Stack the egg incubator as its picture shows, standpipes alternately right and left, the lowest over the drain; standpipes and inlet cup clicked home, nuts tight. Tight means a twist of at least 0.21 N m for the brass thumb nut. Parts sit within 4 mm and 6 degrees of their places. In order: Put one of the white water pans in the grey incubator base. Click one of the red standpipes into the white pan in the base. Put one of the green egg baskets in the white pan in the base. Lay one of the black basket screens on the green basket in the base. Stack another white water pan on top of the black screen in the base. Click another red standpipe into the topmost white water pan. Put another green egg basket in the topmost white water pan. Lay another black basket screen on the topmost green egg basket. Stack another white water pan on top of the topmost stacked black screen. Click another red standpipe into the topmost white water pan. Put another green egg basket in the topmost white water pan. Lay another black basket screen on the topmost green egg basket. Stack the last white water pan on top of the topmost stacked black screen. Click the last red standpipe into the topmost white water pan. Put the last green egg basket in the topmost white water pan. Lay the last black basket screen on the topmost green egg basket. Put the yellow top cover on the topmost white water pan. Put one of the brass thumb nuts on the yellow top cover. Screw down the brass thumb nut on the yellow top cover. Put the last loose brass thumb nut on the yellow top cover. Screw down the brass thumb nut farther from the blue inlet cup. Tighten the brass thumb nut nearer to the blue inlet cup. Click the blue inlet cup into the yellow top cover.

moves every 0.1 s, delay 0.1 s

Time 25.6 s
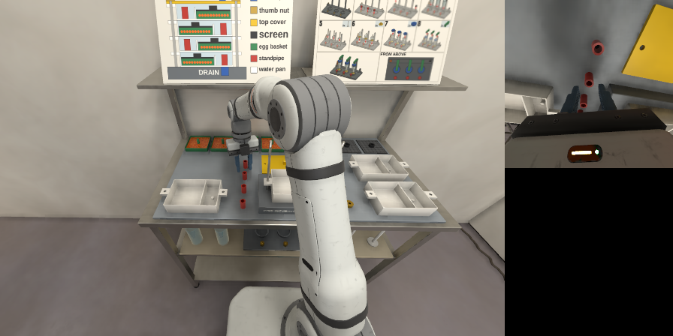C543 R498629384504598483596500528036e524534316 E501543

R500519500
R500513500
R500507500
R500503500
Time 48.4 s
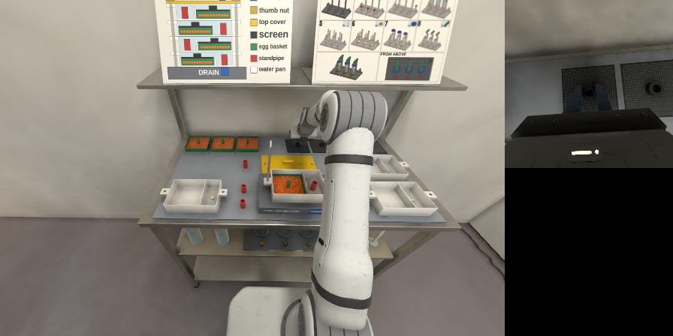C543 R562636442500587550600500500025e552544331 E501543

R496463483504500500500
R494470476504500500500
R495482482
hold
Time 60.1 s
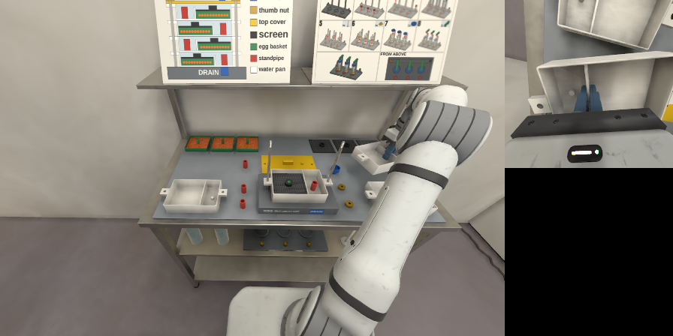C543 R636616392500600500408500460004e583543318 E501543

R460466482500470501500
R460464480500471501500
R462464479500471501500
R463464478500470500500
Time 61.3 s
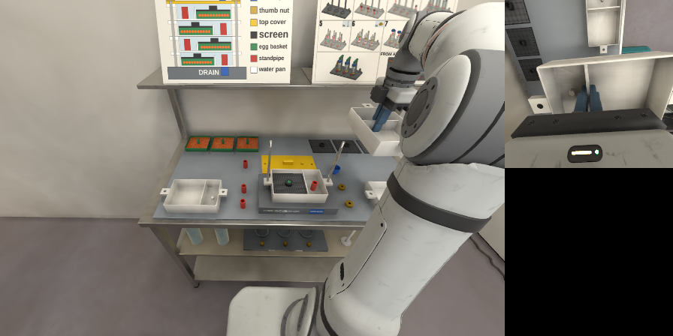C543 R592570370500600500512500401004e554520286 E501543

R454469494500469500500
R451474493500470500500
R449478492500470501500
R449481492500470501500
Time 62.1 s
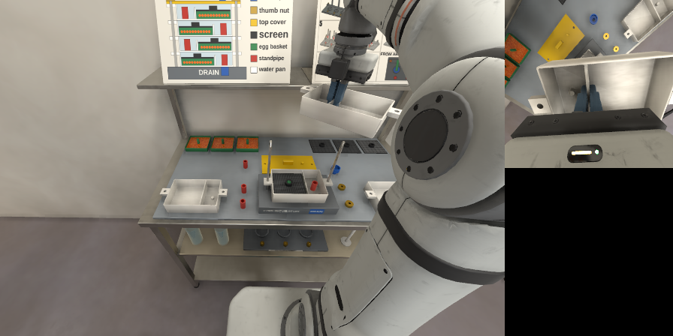C543 R552557363501600500583499444004e545518273 E501543

R462531493499470501500
R471540494499471501500
R482542497500474501500
R490538498501478500500
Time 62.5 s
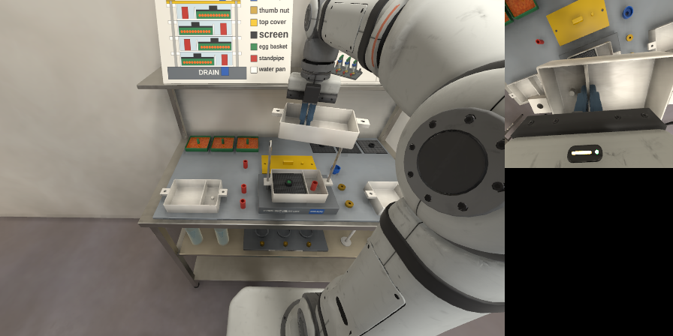C543 R540569361501600499598499478004e544517270 E501543

R496532498500484500500
R499527499500488500500
R500517500500493500500
R500508500
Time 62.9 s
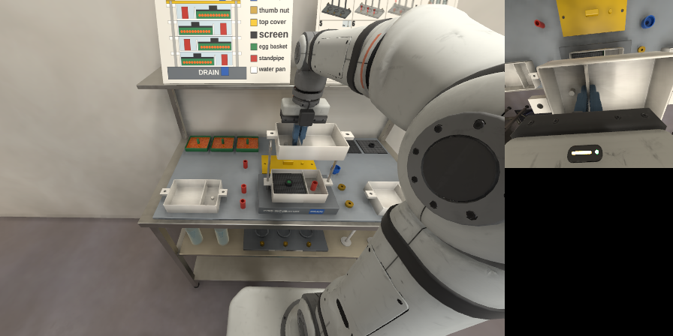C543 R538583361501600500600499501004e544517269 E501543

hold
hold
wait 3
R500504500499501500500
R500509500499502499500
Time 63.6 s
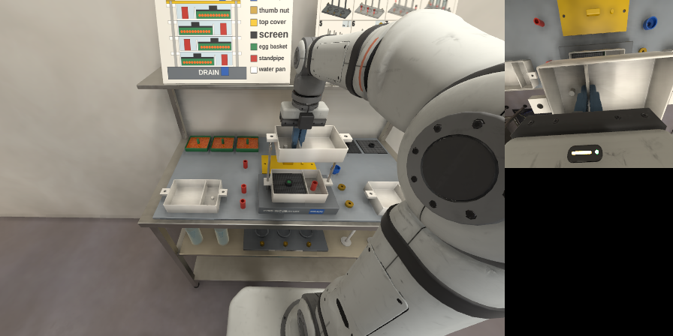C543 R538583361501600500600499501004e544517269 E501543

R500513500
R499513499
R500513499
R500513500
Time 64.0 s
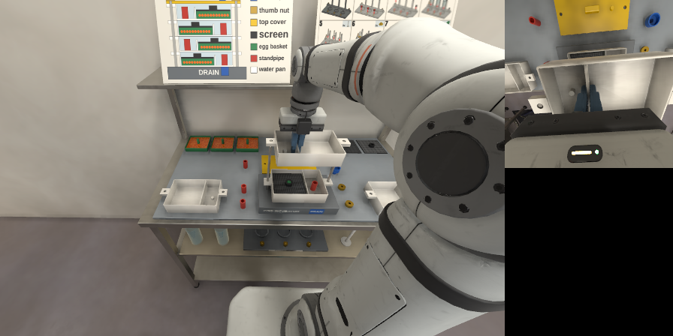C543 R538589361501600499600499499004e543518270 E501543

R500508500
hold
R501503499499500498500
hold
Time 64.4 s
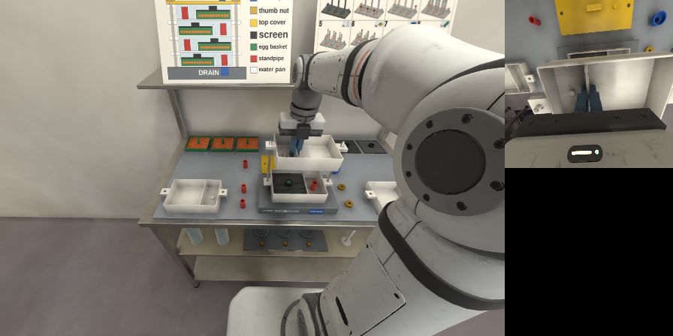C543 R538591361499600499600501499004e544517270 E501543

R501502500
R501498500
R501495500
R500495500
R500498500
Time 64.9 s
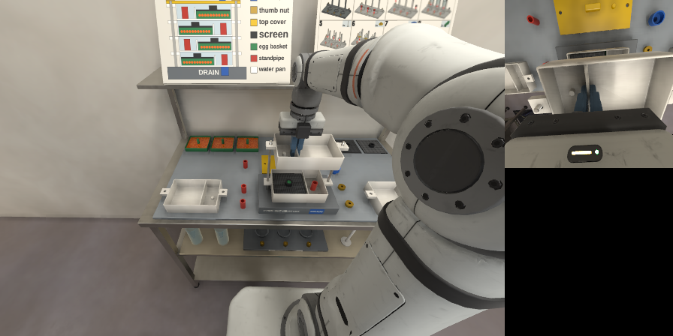C543 R538590361501600499600499499004e544518270 E501543

R500503500
R500506500
R500505500
hold
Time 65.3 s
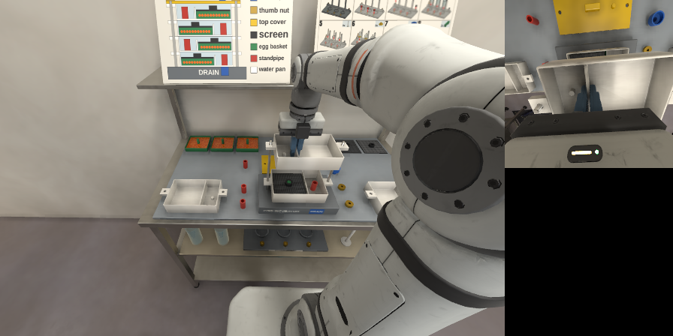C543 R538591361501600499600499499004e543518271 E501543

hold
hold
R500513499
R500528499
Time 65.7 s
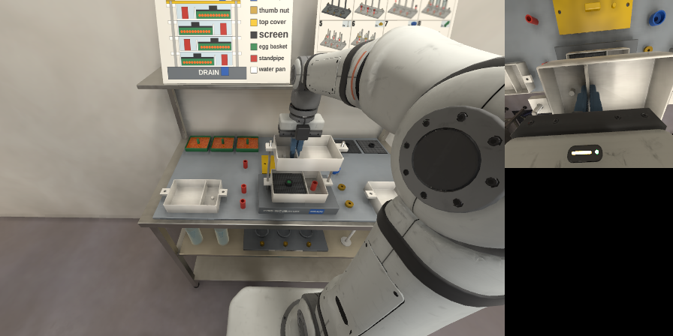C543 R538593361501600499600499499004e543518271 E501543

R500538500
R500538500
R500537500
R500535500
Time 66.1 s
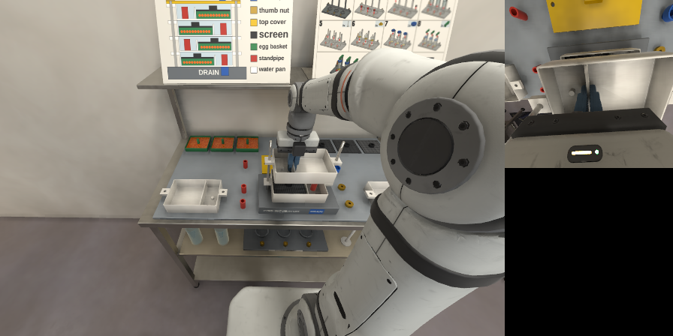C543 R538609361501600498600499499004e543518276 E501543

R500527500
R500518499
R500509499
hold
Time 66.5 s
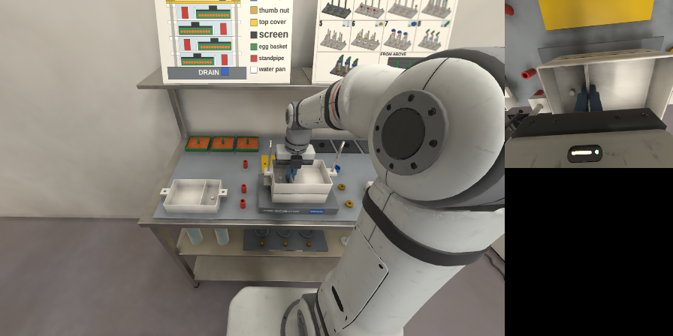C543 R538618361501600499600499499004e543518279 E501543

hold
hold
hold
R500501500499500500516
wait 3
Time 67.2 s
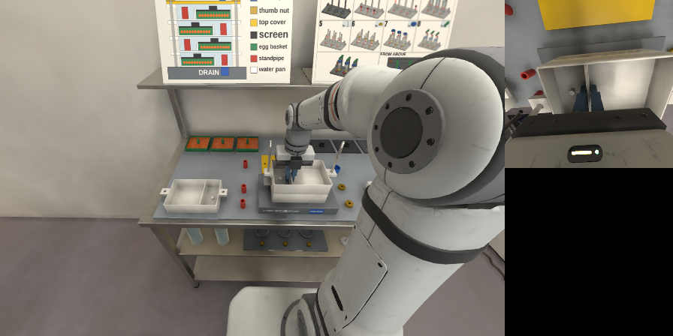C543 R538618361501600499600499499016e543519279 E501543

hold
hold
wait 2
R500485500
R500471500500501500505
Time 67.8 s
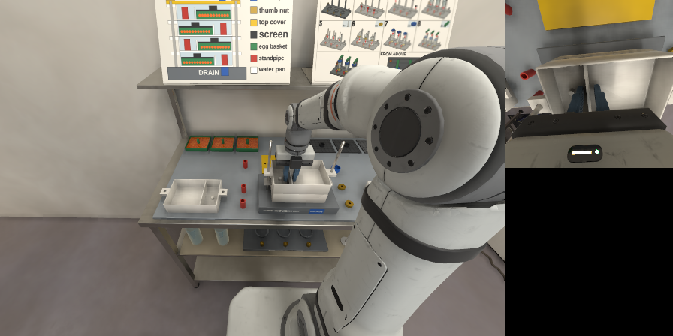C543 R538618361501600498600499499020e543518279 E501543

R501464500500503500500
R503468501499507500503
R504468507498512500500
R504467511498517500500
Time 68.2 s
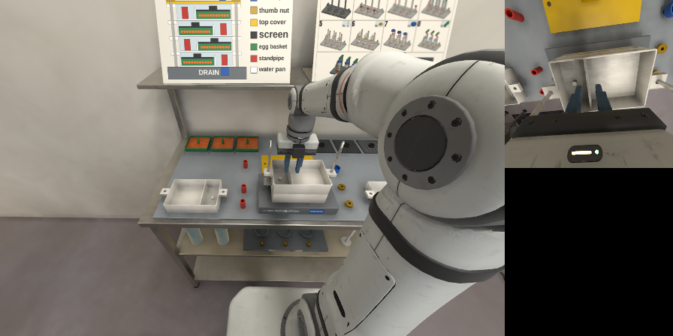C543 R539604361501600498600499492025e543518275 E501543

R498471517497519500500
R491476521497519501505
R483483523498519501500
R479488522498519501503
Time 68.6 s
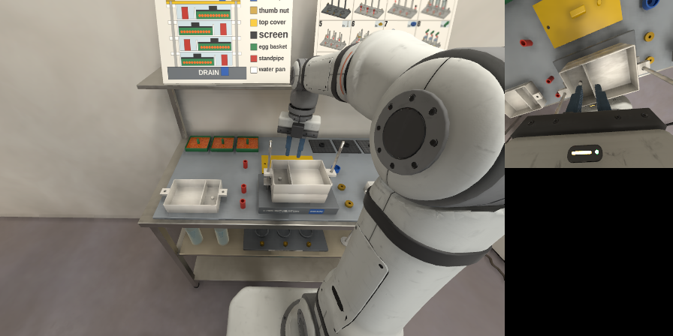C543 R537592368499600494594499467028e543519282 E501543

R476494520498519501500
R474499519498519501500
R473505516498519501500
R473510513499519502504
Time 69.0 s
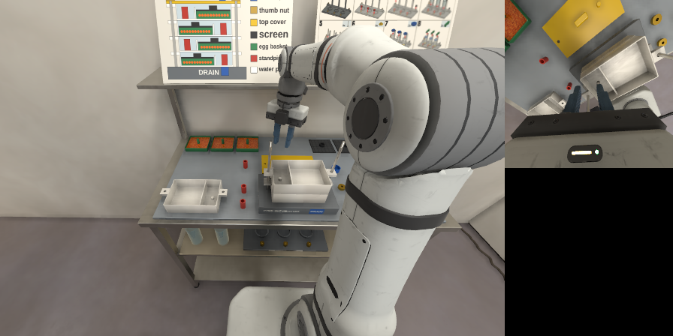C543 R527590376496600492582499443029e540521291 E501543

R474515509499519502500
R476518505499520502500
R476521503499520501500
R478524503499519501500
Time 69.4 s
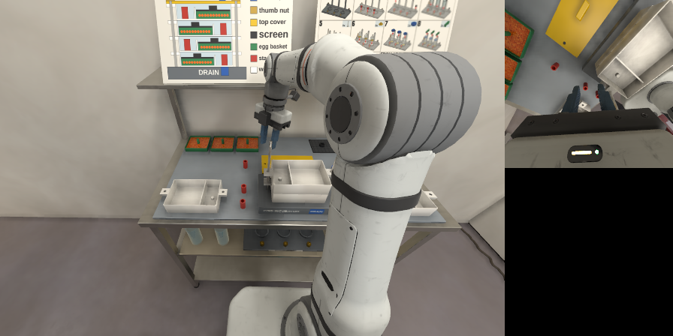C543 R516597380491599492563499422033e538523295 E501543

R479526504499519502500
R480527505499519502505
R481527508500519502500
R482528512500519502500
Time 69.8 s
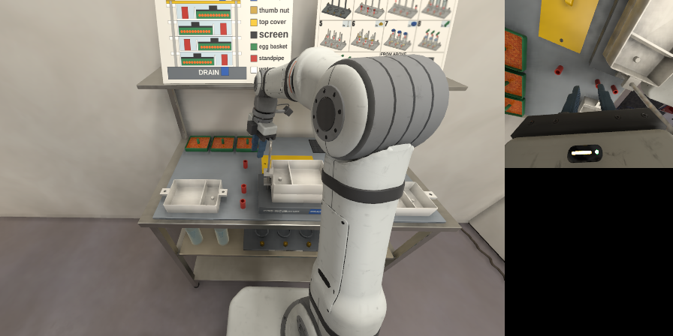C543 R509606382488599493543499410033e536524298 E501543

R484527519500519502500
R485526525500519501497
R486525533500519501500
R488524535500518502500
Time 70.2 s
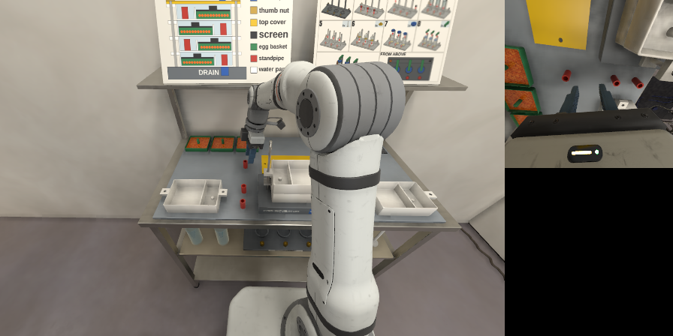C543 R501619390485599497514499401038e532530310 E501543

R492521529500514501500
R496518519501509501500
R498510510501504500500
R500505504
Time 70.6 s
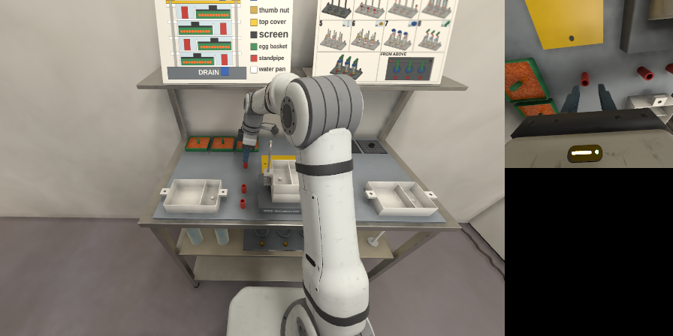C543 R498627401483598500496500400035e530535318 E501543

hold
hold
R500499500
hold
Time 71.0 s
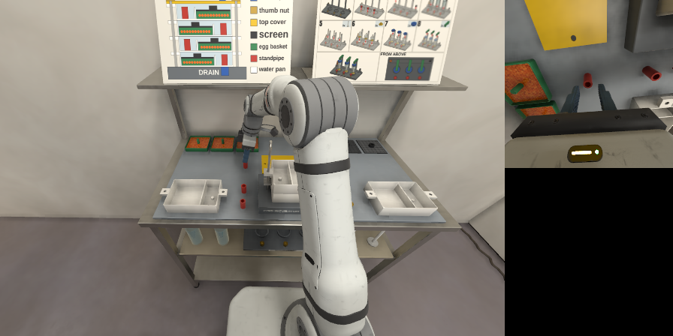C543 R498627402483599501496500400035e530535318 E501543

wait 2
R500508501
R500517501
R500522501
R500520500
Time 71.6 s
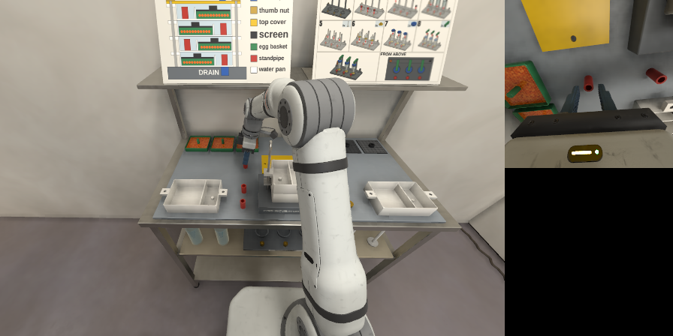C543 R498633402483599500496500400035e529536320 E501543

R501513500
R500507500
R500503500
hold
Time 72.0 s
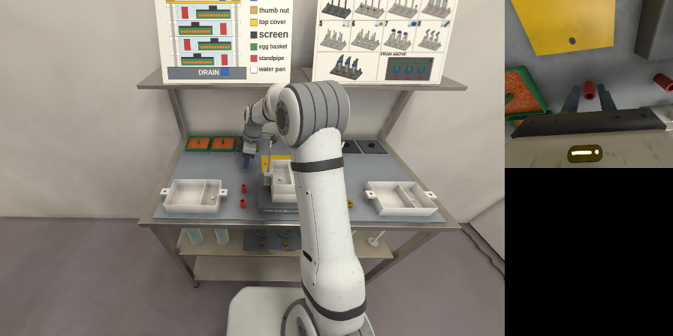C543 R498637402483599500496500400035e529537322 E501543

hold
R500499500500501500465
hold
hold
hold
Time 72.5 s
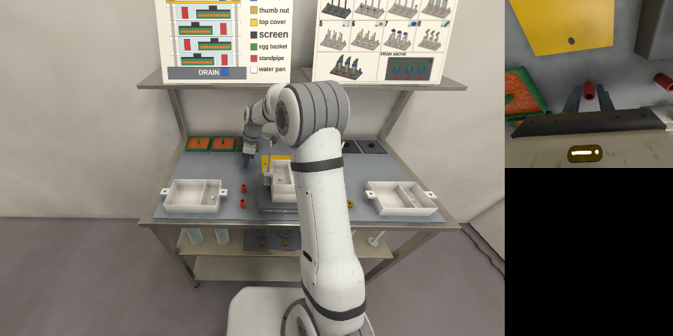C543 R498637402483599501495500400022e529537322 E501543

hold
hold
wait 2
R500486500
R501473499500499500500
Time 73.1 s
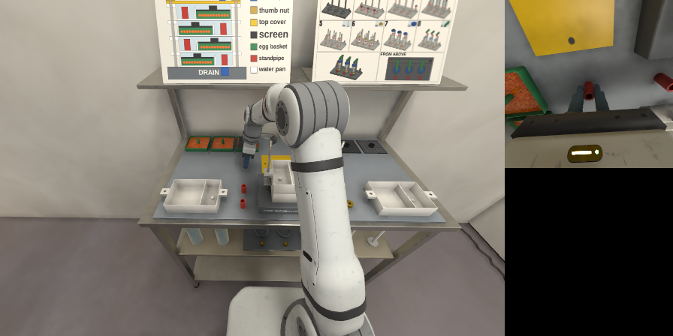C543 R498637402483599501495500400019e529537321 E501543

R504466493500495500500
R506470487500492500500
R504481489500494500500
R502492495
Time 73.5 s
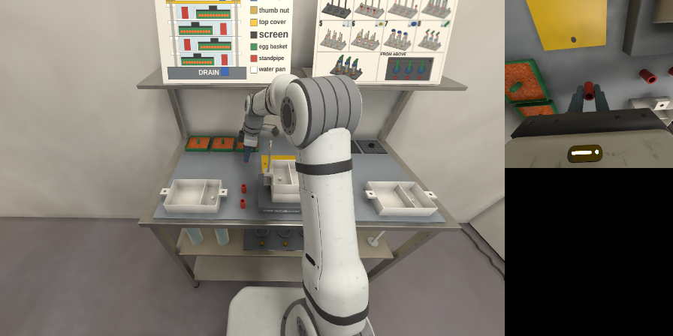C543 R500624399483599500503500400019e531533315 E501543

hold
hold
R507487487500493500500
R516474476500486500500
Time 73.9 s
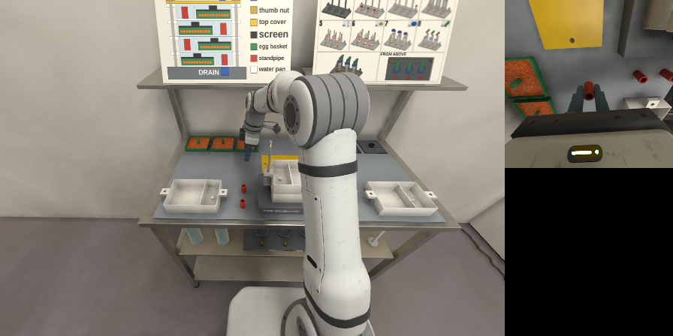C543 R500623398483599499504500400019e531532313 E501543

R525462470500482500500
R529461471500481500500
R532462473499481500500
R534463471499481500500
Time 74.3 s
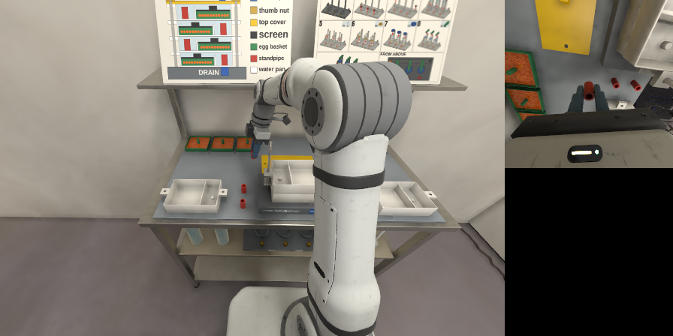C543 R510609387484599496529501404019e537525300 E501543

R533469466500480500500
R532477460500480499500
R530490457500481499500
R526503459499483499500
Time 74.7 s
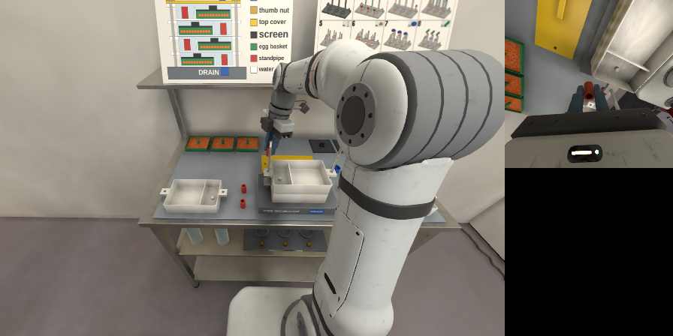C543 R523598372486599492553501415019e542520285 E501543

R518516470499486500500
R510523482499491500500
R504527493500495499500
R501525498
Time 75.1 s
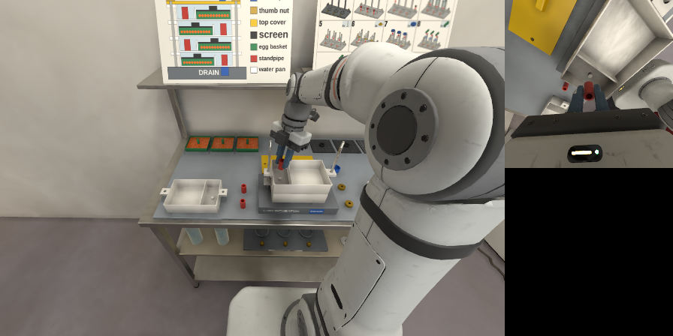C543 R530604361488599489567500426019e543519280 E501543

R500517500
R500508500
R500502500
hold
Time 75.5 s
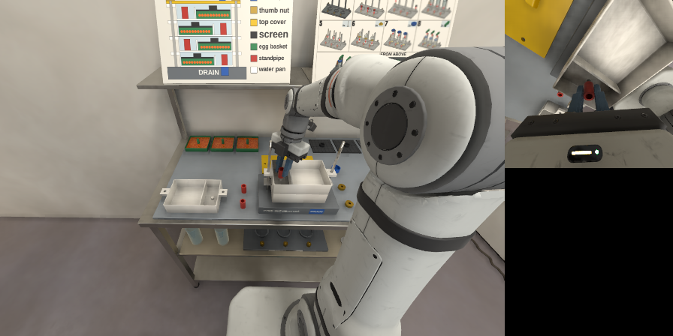C543 R530611361489599489568500427019e543519282 E501543

hold
R500500500
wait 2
R500504500
R499508499
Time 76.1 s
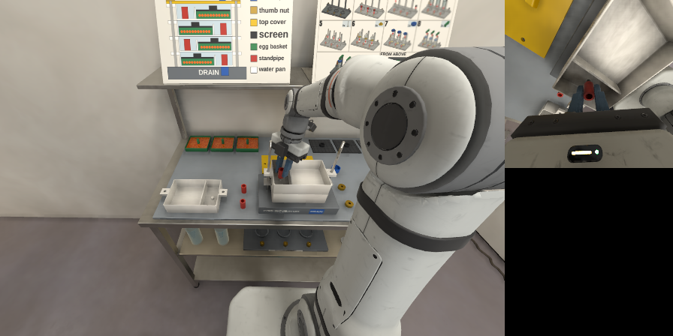C543 R530611361489599489568500426019e543519282 E501543

R499510499
R500509500
R501508500
R500507500
